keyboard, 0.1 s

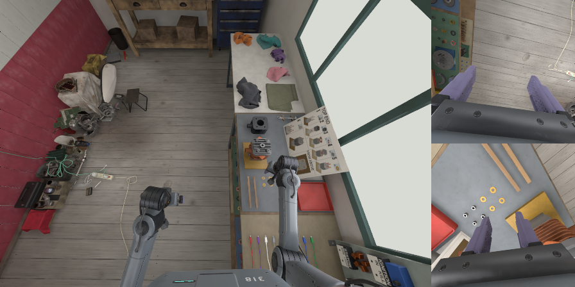R 317 827 174, 0 100 0, -87 0 50, 44. L -203 720 26, 0 100 0, -100 0 -3, 94. Base. Head -2 66. Camera 1008, 0 92 40, 100 0 0

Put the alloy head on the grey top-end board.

R> a4 r20 w17 e3
